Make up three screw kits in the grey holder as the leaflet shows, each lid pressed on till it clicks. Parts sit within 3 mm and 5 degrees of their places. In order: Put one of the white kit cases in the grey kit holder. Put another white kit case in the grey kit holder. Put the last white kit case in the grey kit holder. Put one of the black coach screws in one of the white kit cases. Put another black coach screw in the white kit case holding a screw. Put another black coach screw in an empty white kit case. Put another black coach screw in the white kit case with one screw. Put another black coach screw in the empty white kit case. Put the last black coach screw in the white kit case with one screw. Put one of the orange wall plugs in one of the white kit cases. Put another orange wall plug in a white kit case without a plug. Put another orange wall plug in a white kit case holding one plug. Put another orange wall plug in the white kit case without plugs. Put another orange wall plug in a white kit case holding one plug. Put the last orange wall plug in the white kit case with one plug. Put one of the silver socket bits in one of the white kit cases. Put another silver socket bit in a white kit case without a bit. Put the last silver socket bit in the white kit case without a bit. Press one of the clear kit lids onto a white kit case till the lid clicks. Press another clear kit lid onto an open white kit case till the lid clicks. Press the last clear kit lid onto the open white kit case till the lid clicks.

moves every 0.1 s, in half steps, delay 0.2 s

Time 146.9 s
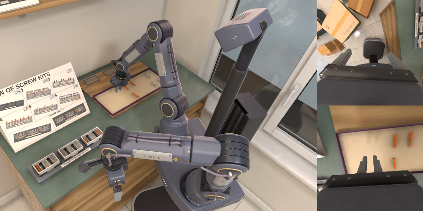C545 R475765537487598513571500570017e520643502 L488706357500600500465500594110e564635345

R543502593491498489500
R543506593493500491500
R541512588491500492500
R538518577491500492500e500546551
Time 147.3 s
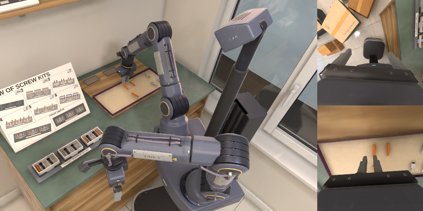C545 R483766558495600505571500571017e521649511 L488706357500600500465500594110e564635345

R528522555495500494500e499540541
R515522529
R507512509
R504504502
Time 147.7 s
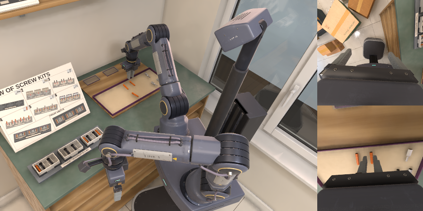C545 R490770572500600500571500570017e520658522 L488706357500600500465500594110e564635345

hold
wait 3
R502496499
hold
hold
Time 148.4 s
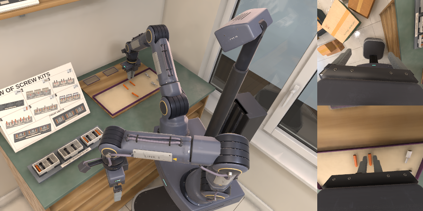C545 R490771573500600500571500570017e520660523 L488706357500600500465500594110e564635345

hold
R500508500
R497518500499500498500
R496524501
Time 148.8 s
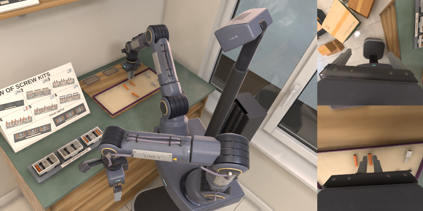C545 R490772573500600500571500570017e519660523 L488706357500600500465500594110e564635345

R498526501500498500500
R500526500
R502524499
R502514499
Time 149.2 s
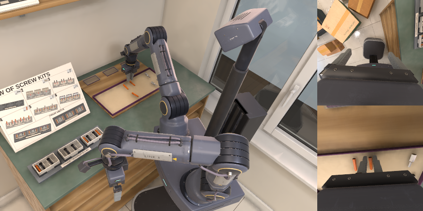C545 R489777574500600500570500571017e518663525 L488706357500600500465500594110e564635345

hold
hold
R503498498500500500497
hold
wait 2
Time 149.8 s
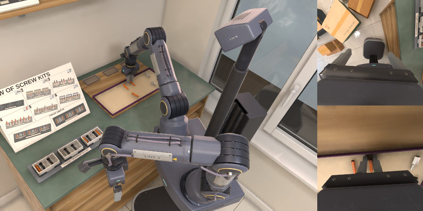C545 R489780574500600500570500571017e517665526 L488706357500600500465500594110e564635345

R502498499500500500497
hold
R502498499500500500497
hold
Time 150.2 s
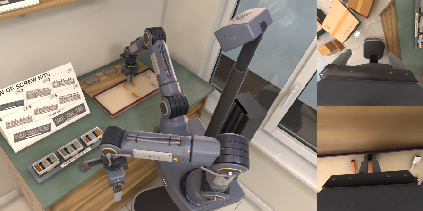C545 R489780573501600500570500571011e517665526 L488706357500600500465500594110e564635345

hold
hold
R503482500
R502466499
R497448490501500502500
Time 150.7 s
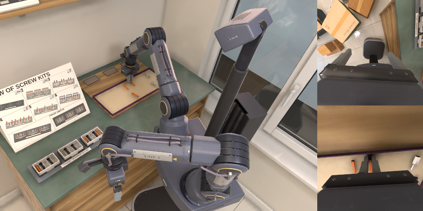C545 R489780573501600500570500571010e517665526 L488706357500600500465500594110e564635345

R490438475502500503500
R477442452505500506500
R464456432508500507500
R457470417509500508500
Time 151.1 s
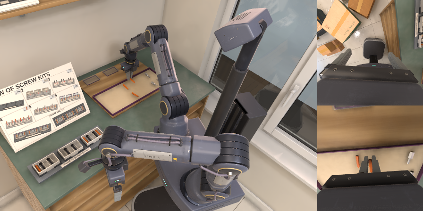C545 R487770571500600501570500571010e519659521 L488706357500600500465500594110e564635345

R454482412507500509500
R452490410509500511500
R454494409510500510500
R455494411509500508500
